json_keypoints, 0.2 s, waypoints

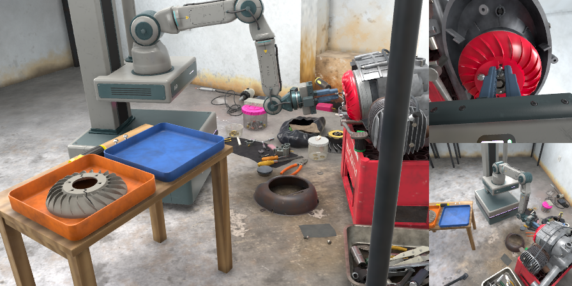R 743 25 406, 98 11 17, -16 -3 99, 12. Base. Camera 746 -1589 952, -25 87 -42, 97 25 -6
{"arm": {"points": [625.1, 11.2, 386.2, 745.3, 25.1, 390.4, 740.0, 24.2, 422.1]}, "base": [0.0, 0.0, 0.000]}

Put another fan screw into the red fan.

{"arm": {"points": [627.9, 11.6, 387.2, 747.1, 25.4, 397.3, 743.8, 24.8, 417.0]}}
